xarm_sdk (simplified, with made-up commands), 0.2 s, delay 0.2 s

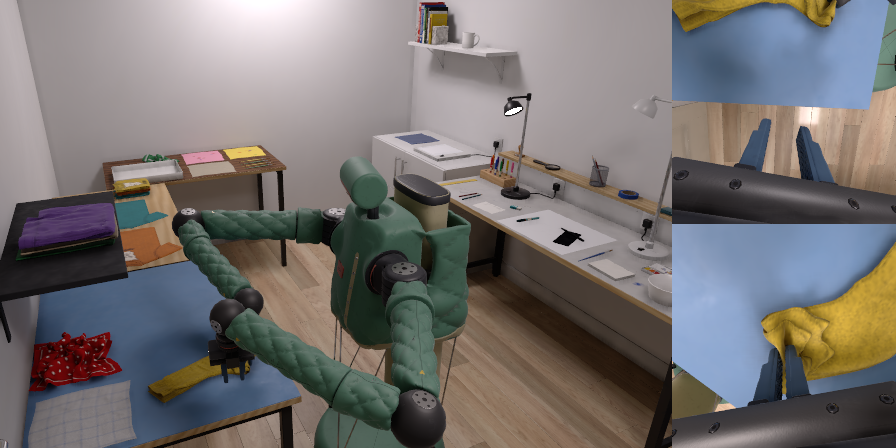R 534 93 20, 7 -3 -100, 90 -44 8, 6. L 619 296 140, -3 -17 -99, -98 17 0, 31. Base. Camera 838 1439 1065, -38 -84 -40, -91 41 0
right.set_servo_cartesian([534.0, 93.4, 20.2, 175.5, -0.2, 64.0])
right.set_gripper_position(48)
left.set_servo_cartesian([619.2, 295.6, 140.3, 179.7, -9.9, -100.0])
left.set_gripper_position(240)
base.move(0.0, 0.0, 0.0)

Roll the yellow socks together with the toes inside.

right.set_servo_cartesian([538.8, 90.0, 40.6, 184.5, 0.2, 64.0])
right.set_gripper_position(42)
left.set_servo_cartesian([619.3, 295.3, 140.3, 179.7, -9.9, -100.0])
base.move(0.1, 0.1, 0.0)
